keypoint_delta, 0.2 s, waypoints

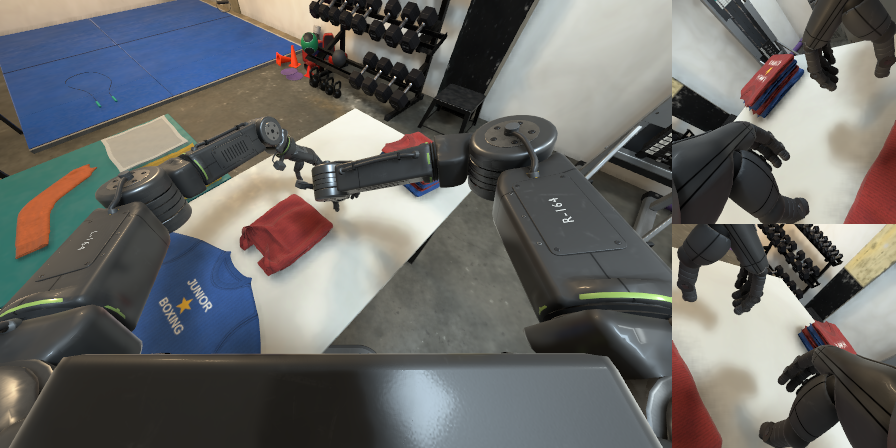R 16 514 415, 0 100 1, 42 -1 91, 44, tips 12 11 104, 18 67 105, 3 67 106, -11 68 102, -24 69 92. L -84 513 518, 0 100 0, -91 0 -42, 44, tips 13 -11 104, 18 -67 105, 4 -68 105, -11 -68 102, -24 -70 92. Base. Head 0 57. Camera 621, 0 84 55, 100 0 0

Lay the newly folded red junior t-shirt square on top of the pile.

R501500501502501504498501496t500501500i500499500m500499500r500499500l500499500 L500501502505499500496499496t500500500i500500500m500500500r500500500l500500500 B490525463 E498499
